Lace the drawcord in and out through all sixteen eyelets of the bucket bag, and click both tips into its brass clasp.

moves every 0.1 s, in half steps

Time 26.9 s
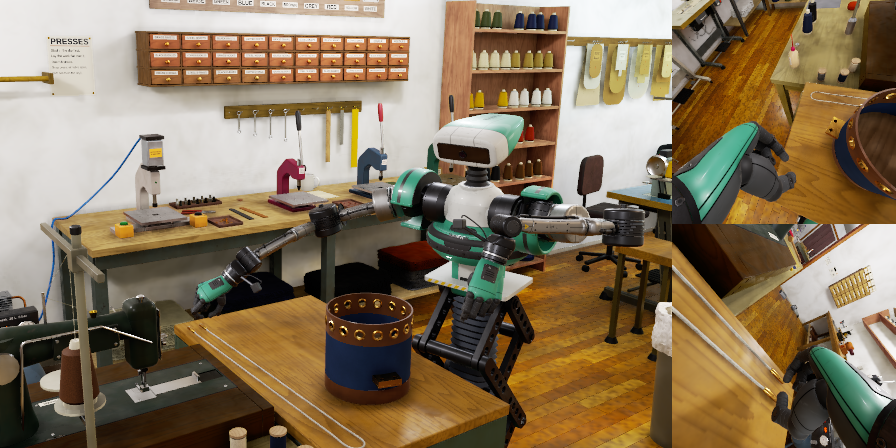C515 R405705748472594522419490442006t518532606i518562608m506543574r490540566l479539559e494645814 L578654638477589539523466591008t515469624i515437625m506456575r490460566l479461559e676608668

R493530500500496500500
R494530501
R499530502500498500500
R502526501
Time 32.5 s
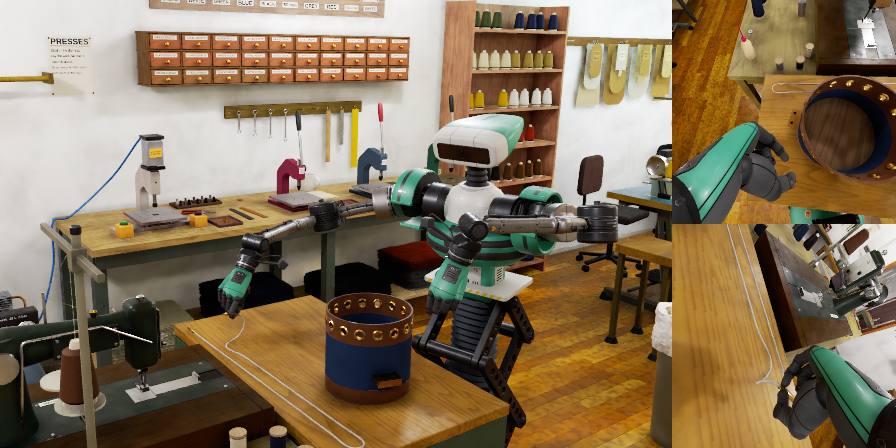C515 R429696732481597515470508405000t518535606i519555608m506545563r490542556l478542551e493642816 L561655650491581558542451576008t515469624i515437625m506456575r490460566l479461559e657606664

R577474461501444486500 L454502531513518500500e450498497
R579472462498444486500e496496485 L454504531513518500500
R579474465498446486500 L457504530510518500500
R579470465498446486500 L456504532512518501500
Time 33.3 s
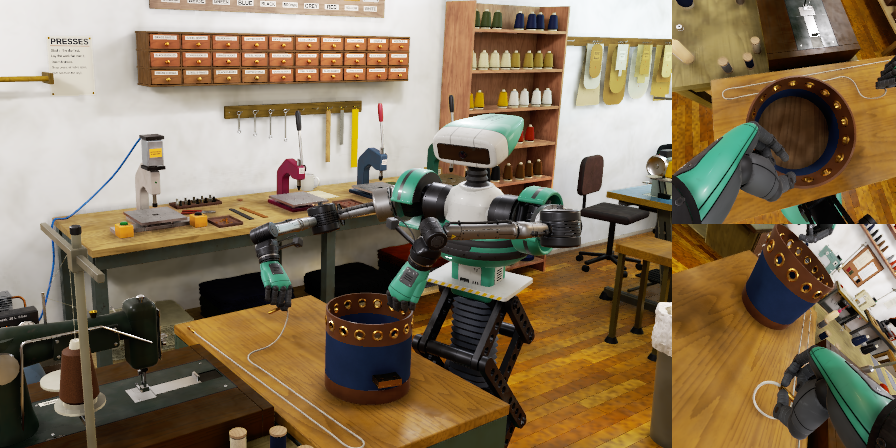C515 R466684716494600499553502415000t518535606i519555608m506545563r490542556l478542551e492642808 L541657664509570571561440552008t515469624i515437625m506456575r490460566l479461559e635609664

R581474476488446486500 L463512529512514504500
R580476478485446486500 L464514528512514504500
R579476479485448486500e503506470 L465518526512514504500
R579476482482448487500 L467518527512514504500
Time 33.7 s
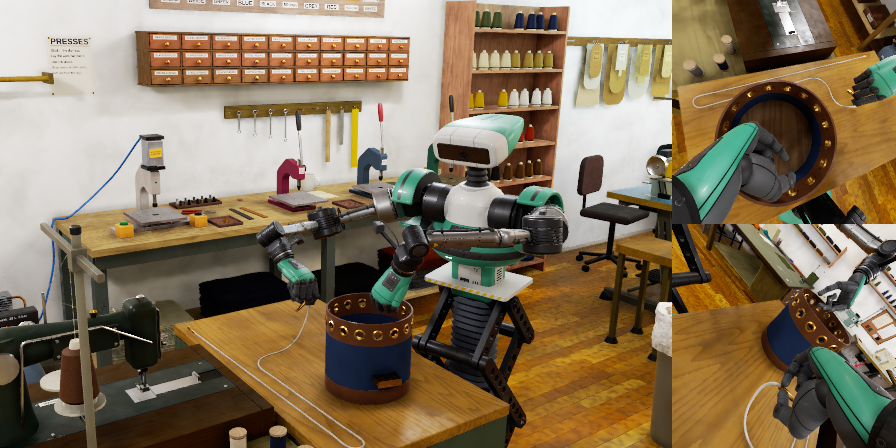C515 R483679711505599488581489443000t518535606i519555608m506545563r490542556l478542551e493644802 L534660670515564576567437539008t515469624i515437625m506456575r490460566l479461559e625613665

R579478482481450485500 L467518527512514504500e456516515
R580482483479450484500 L468518529511512506500
R579482485479452484500 L470520530509512504500
R579480485479452484500 L470520530509512504500
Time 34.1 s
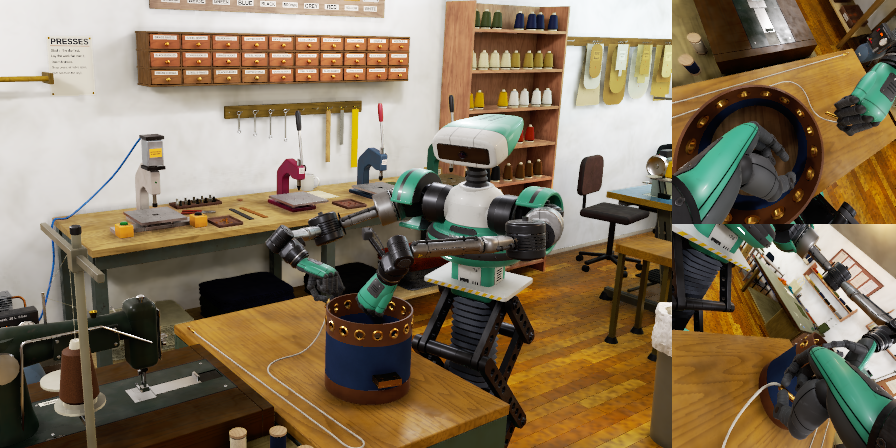C515 R501674707522595478594474479000t518535606i519555608m506545563r490542556l478542551e495648795 L527664676521558579573437527008t515469624i515437625m506456575r490460566l479461559e616618669

R576480485479452484500 L471520528511512506500
R571484486478456486500 L472518527511510506500
R556488490483466490500 L479514521508506503500
R538490493489476492500 L486510515504504501500
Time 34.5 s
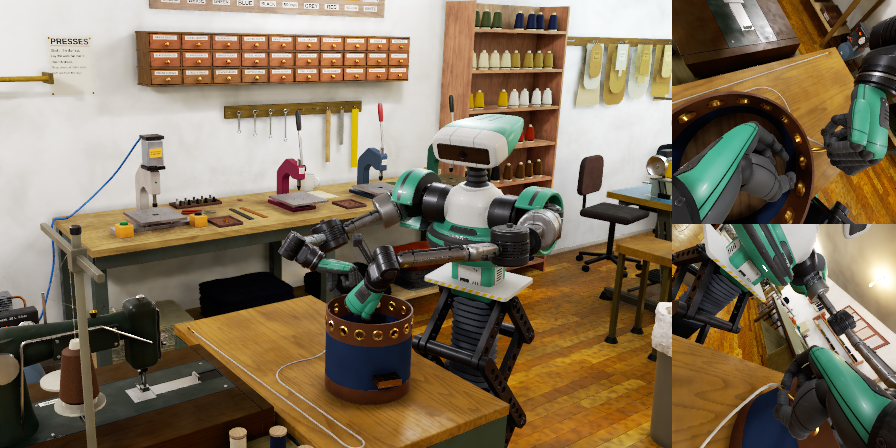C515 R516671704538589474592464513000t518535606i519555608m506545563r490542556l478542551e498651787 L521668682525553581576438517008t515469624i515437625m506456575r490460566l479461559e609623673

R520494497494488495500e501496488 L494504508502502501500
Re498494499
hold
hold
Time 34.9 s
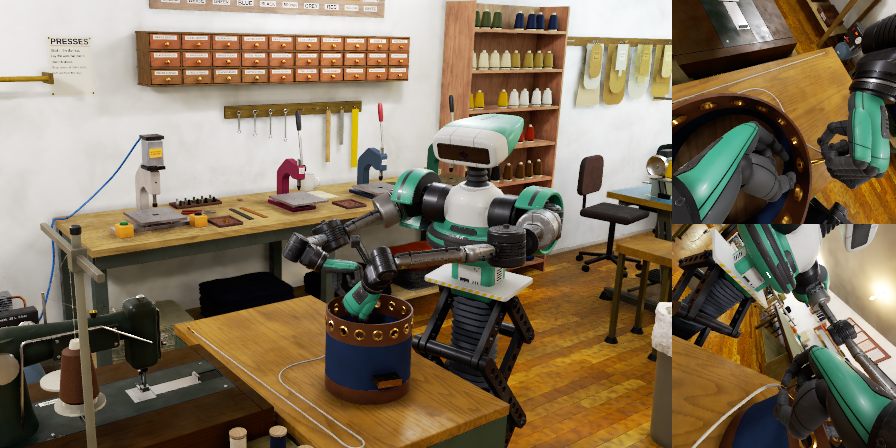C515 R519670703541587473591463519000t518535606i519555608m506545563r490542556l478542551e498650786 L521668683526552581577438516008t515469624i515437625m506456575r490460566l479461559e608623673

hold
hold
hold
R497498500506506499500 L504494501494508501500
R496496499513514500500 L508490503488518503500
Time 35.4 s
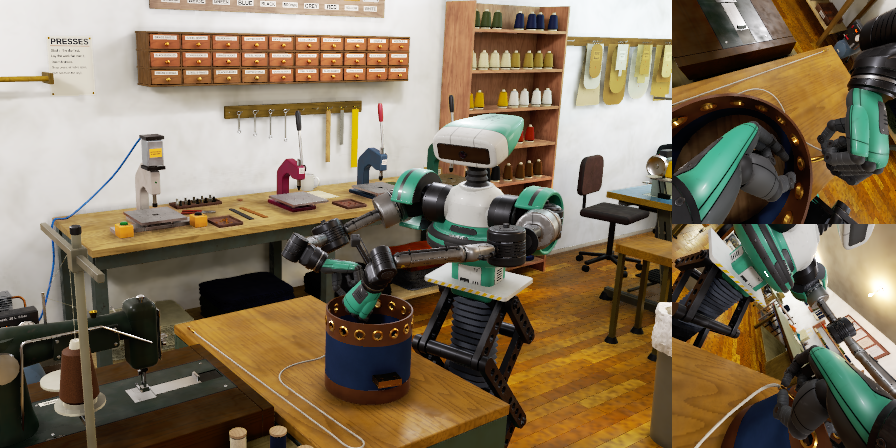C515 R518670703541588475591462515000t518535606i519555608m506545563r490542556l478542551e498650786 L521668683528555579578439515008t515469624i515437625m506456575r490460566l479461559e607623674

R491494498520524497500 L514484505481530505500
R487494498525532497500 L520480507474540505500
R487496498529536495500 L520474510471546505500
R487496498531538496500 L516472512471548505500e488460513
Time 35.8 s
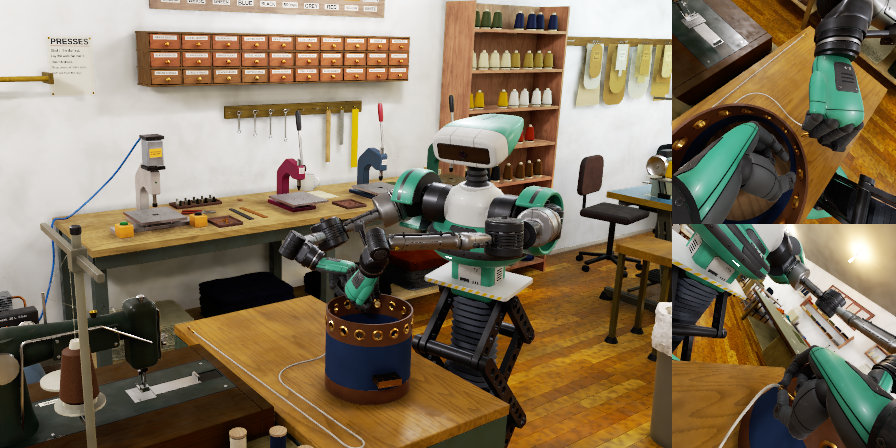C515 R515669703539591483590459486000t518535606i519555608m506545563r490542556l478542551e497650788 L526664683546569556583444502008t515469624i515437625m506456575r490460566l479461559e606618675

R485498496530538497500 L515474514469548504500
R485498496528538496500 L516476515470548503500
R487500498528538496500 L515476516472548501500
R487500498528538496500 L514478515472548501500
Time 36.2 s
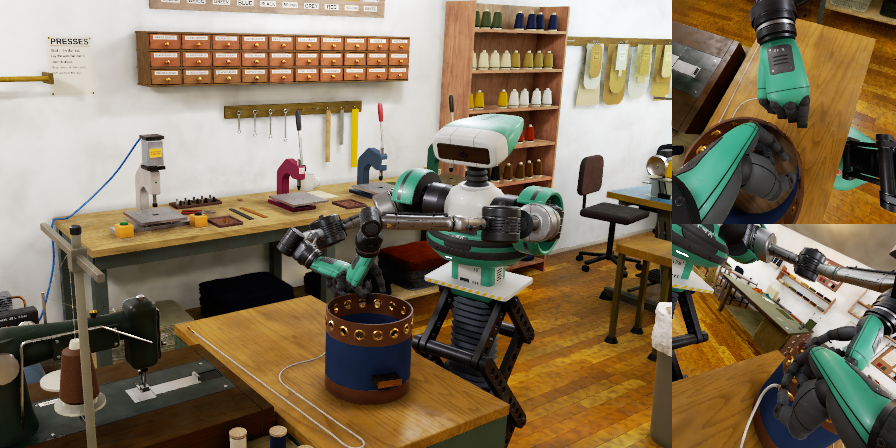C515 R512669702537592492581464453000t518535606i519555608m506545563r490542556l478542551e496649792 L529659685558579521582444485008t515469624i515437625m506456575r490460566l479461559e604610677

R485500496529536495500 L514480518472550501500
R487498498529536495500e491484516 L513484520472550501500e498466513
R488498499528538496500 L511488521471548498500e496466515
R488498499528538496500 L509492524471548498500e496470515
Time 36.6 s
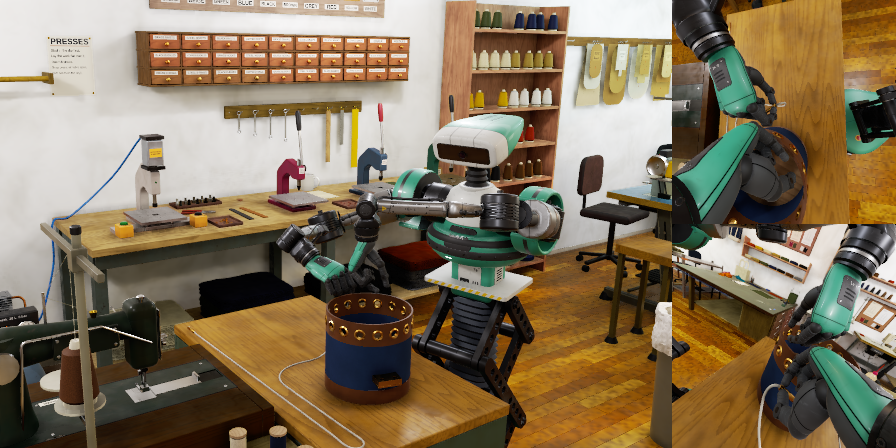C515 R510669702540592502563474427000t518535606i519555608m506545563r490542556l478542551e494646796 L532656688558579482573439469008t515469624i515437625m506456575r490460566l479461559e603603680

R491498498526536495500 L507496528471548495500
R494500498525536497500 L507500528472548494500
R496500499527536498500 L507504528472548494500
R496500499527536498500 L505506526472548494500
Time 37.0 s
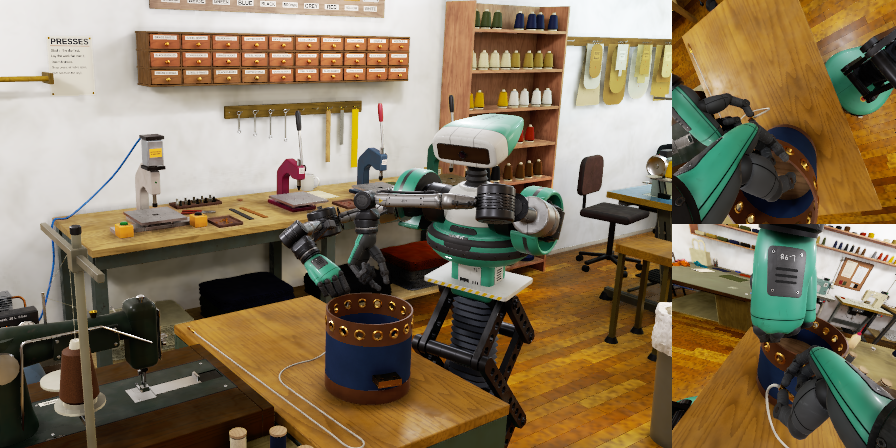C515 R508669702543590508543487411000t518535606i519555608m506545563r490542556l478542551e493643799 L532656692550571451559430460008t515469624i515437625m506456575r490460566l479461559e601599684

R498498499525536497500 L504510528472548494500e490480520
R501498498525536497500 L504512528470548493500e486478525
R502498501524534498500 L502514527472546491500e483490522
R502498501522534497500 L501514526473546489500e483510512
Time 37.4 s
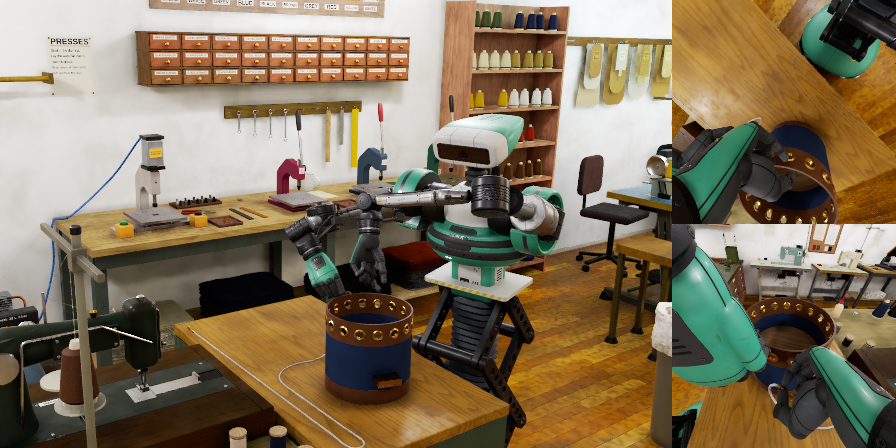C515 R508669702549587512515506401000t518535606i519555608m506545563r490542556l478542551e492641801 L532658697528553420538417458008t515469624i515437625m506456575r490460566l479461559e598595688

R504498501521536499500 L501516526473548489500e481526505
R506500502521536499500 L501518526470548490500e482536501
R508498503521534499500 L499518524470546490500e482540501
R508498506521534499500 L499518524471546488500e483538502
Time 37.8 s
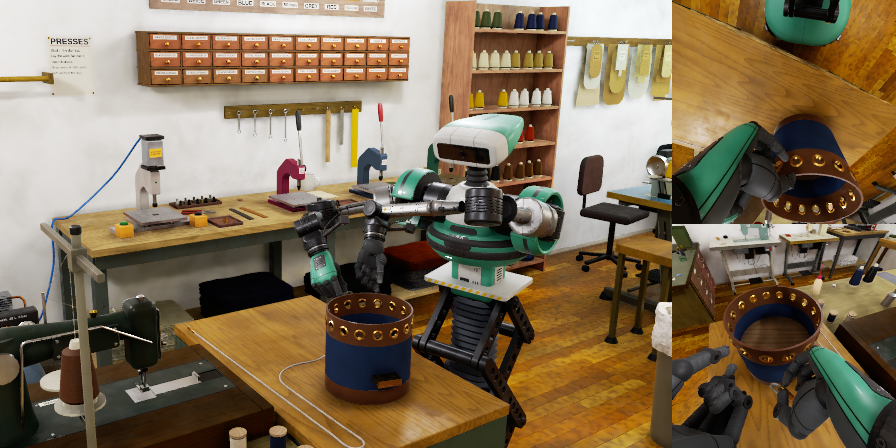C515 R510669703553584513489522403000t518535606i519555608m506545563r490542556l478542551e491638804 L531661701500533406518407468008t515469624i515437625m506456575r490460566l479461559e595602689

R508498506520536497500 L499518524471546488500e484536501
R508498506518538499500 L497518523470546487500e485540504
R511500508518538499500e498486509 L499520522470546487500e486540502
R511498508518538499500 L497520520468544486500e489536504
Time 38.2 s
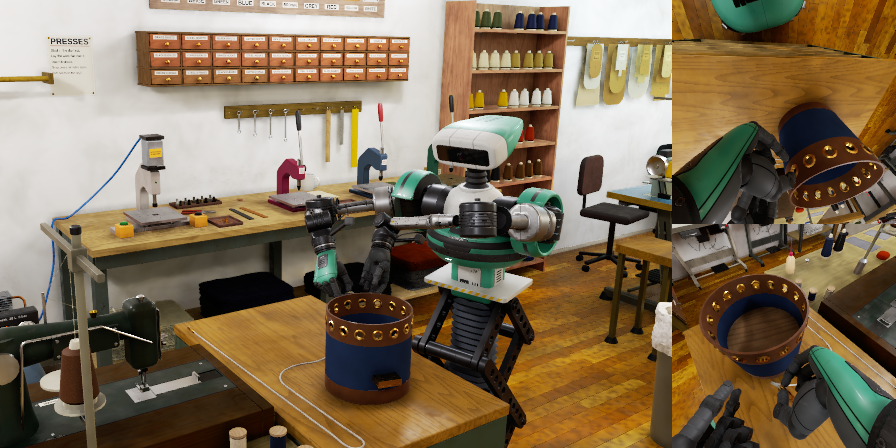C515 R512668704557582508464534413000t518535606i519555608m506545563r490542556l478542551e490636806 L529664706470513406500401486008t515469624i515437625m506456575r490460566l479461559e592611689

R511496508517538500500 L497518520468544486500e492532504
R514504511518538499500 L497524523469544484500e494544498
R514500511517538500500 L494518521468544483500e497540498
R513500512517540500500 L494520518466542485500e498534499
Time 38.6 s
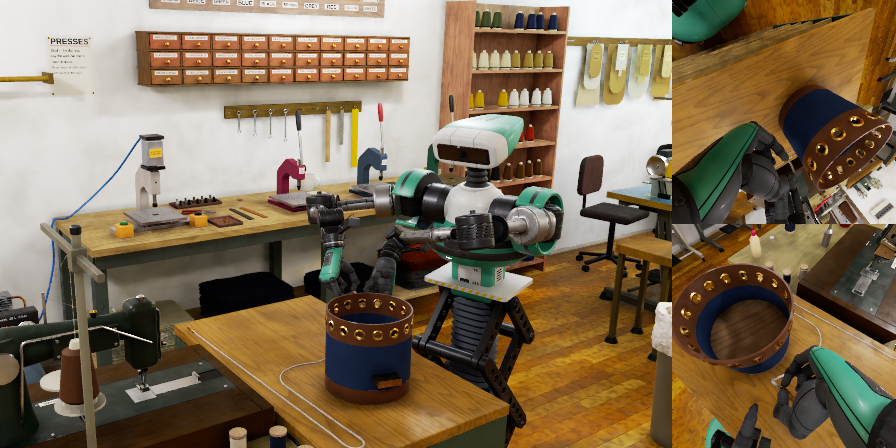C515 R514669706558581502441544432000t518535606i519555608m506545563r490542556l478542551e490633806 L527668711441497419488401512008t515469624i515437625m506456575r490460566l479461560e591619689

R513496512516540502500 L494518518466542485500e500528500
R516500512516540502500 L494520521466542485500e502528497
R516500512513538502500 L495516519466540485500e504526495
R514500511512534501500 L494514515468536486500e506522492
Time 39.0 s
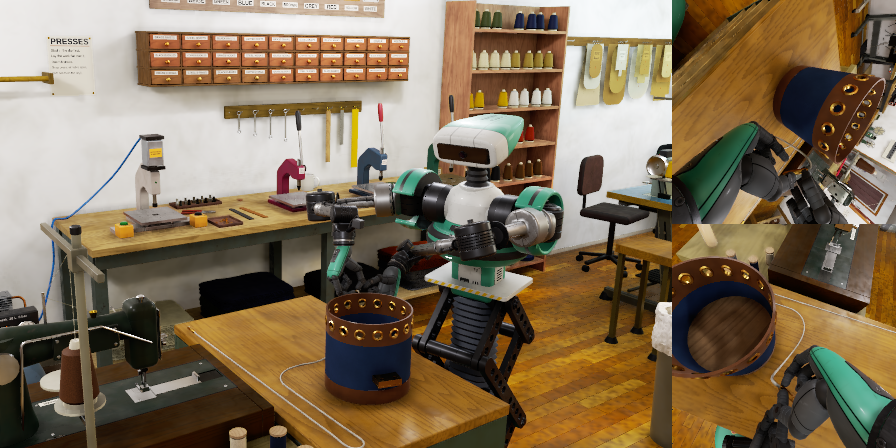C515 R517669709557582494424549457000t518535606i519555608m506545563r490542556l478542551e490631806 L525671716419488443486409540008t515469624i515437625m506456575r490460566l479461560e591624688

R510500507510524500500 L488510509477526490500e506516492
R505498504507514500500 L483502500486514495500e505514496
R503500502 L476498492e508518493
R502500501500502500500 L474496488498502499500e509520492
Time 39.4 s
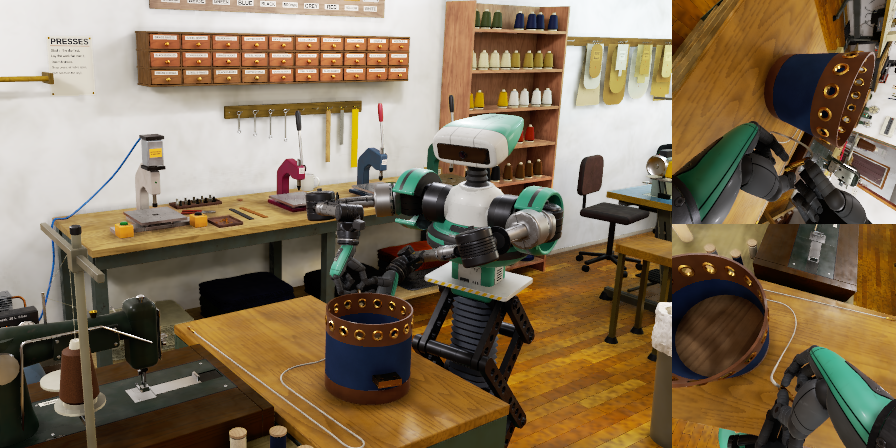C515 R518669709556583492420550466000t518535606i519555608m506545563r490542556l478542551e490630804 L520672716414486452487414549008t515469624i515437625m506456575r490460566l479461560e592628687

L484498491e508516493
hold
hold
hold
hold
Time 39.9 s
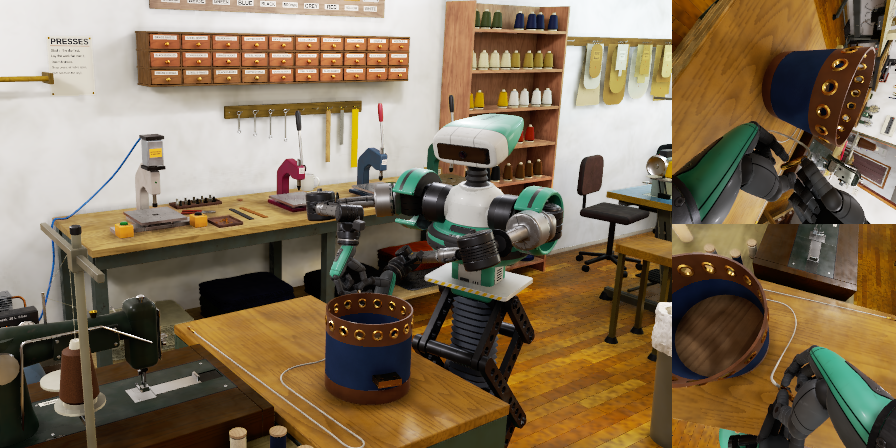C515 R518669709556583491420550466000t518535606i519555608m506545563r490542556l478542551e490630804 L519672715413486452487414549008t515469624i515437625m506456575r490460566l479461560e593630686

hold
L502500501t500496500i500504500
L502500504e503514500
Lt500496500
Lt500496500i500504500
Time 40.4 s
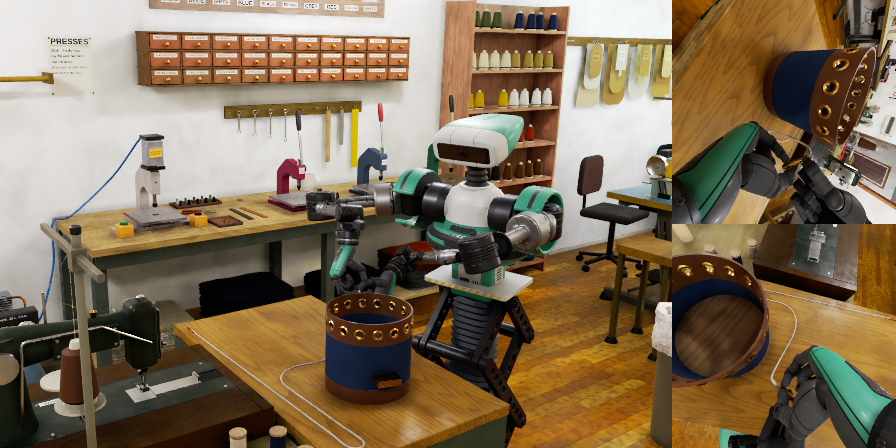C515 R518669709556583491420550466000t518535606i519555608m506545563r490542556l478542551e490630804 L519672716413486452487414549003t515466624i516440625m506456574r490460566l479461560e594632686

Li500504500
Rt502504498r500501499 Lt500497500
L500500500t501500500i500501500
Lt501496499i501504499m500500499r500500499
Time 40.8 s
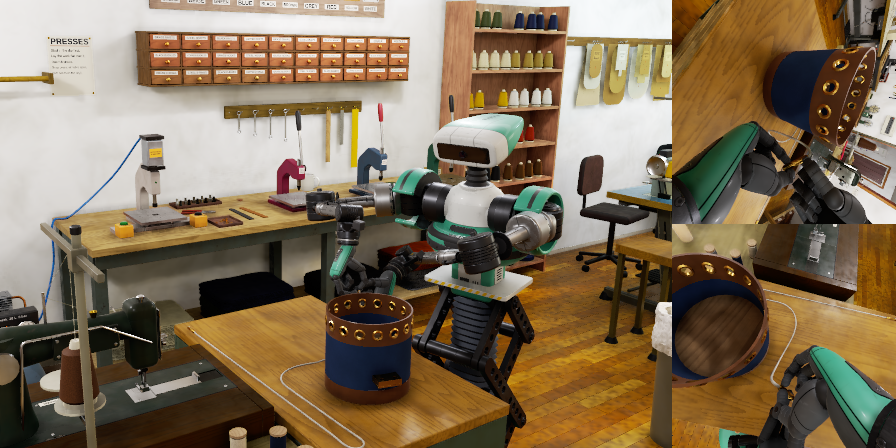C515 R518669709556583491420550466000t518535606i519555608m506545563r490543556l478542551e490630804 L519672716413486452487414549000t515464624i516442626m506456574r490460566l479461560e594632686

Lt501492497i502508497m500500497r500500497l500500497
Lt501490497i502510497l501500497
Lt500490497m500500497r500500497
Li501509497m500500497r500500497l501499497
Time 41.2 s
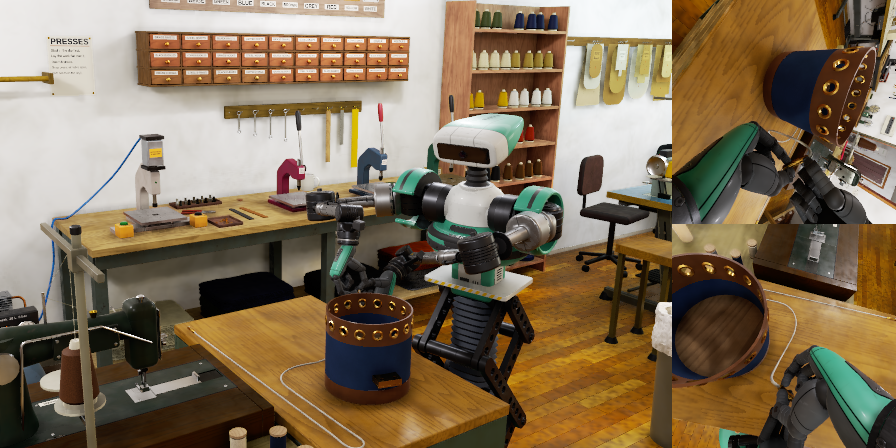C515 R518669709556583491421550466000t519535606i519555608m506545563r490543556l478542551e490630804 L519672716413486452487414549000t516463624i517443626m506456571r490460563l479461557e594632686

Lm500500497
Lm500500497r500500497
Lm500500497r500500497l500500498
hold
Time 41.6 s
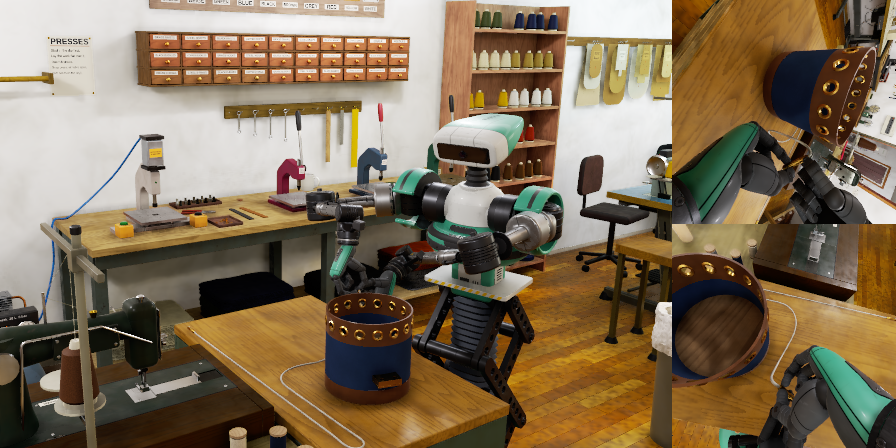C515 R518669709556583491421550466000t519535606i519555608m506545563r490543556l478542551e490630804 L519672716413486452487414549000t515463624i516444625m506456567r490460559l479460554e594632686

Rt500503498i500497498 Lm500500497r500499497l500500498
Rt500501499i500499499
Rt500499500i500501500
Rt500499500 Lm500499497r499499499l500499499
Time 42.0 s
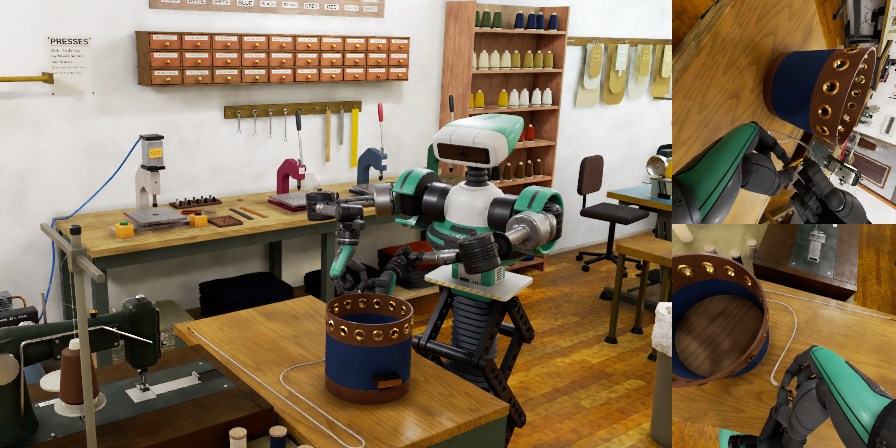C515 R518669709556583491421550466000t519535606i519555608m506545563r490543556l478542551e490630804 L519672716413486452487414549000t515463624i516444625m507456565r490459557l479460552e594632686

Rt500497500i500502500
Rt500497500i500503500
Rt500494500i499508500m500499502r500499501l500499501 Lt501491497r500498499l500499499
Rt500496500m500499505r500499502l500500503
